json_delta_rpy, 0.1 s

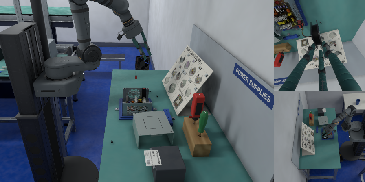R 519 140 260, 49 1 -87, -45 86 -24, 29. Base. Camera 400 -1067 688, 5 87 -48, 100 -4 3

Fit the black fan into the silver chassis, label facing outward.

{"arm": {"position": {"x": -2.8, "y": -6.6, "z": 3.2}, "rotation": {"roll": -0.1, "pitch": 0.0, "yaw": -0.2}, "grip": 0.15}}
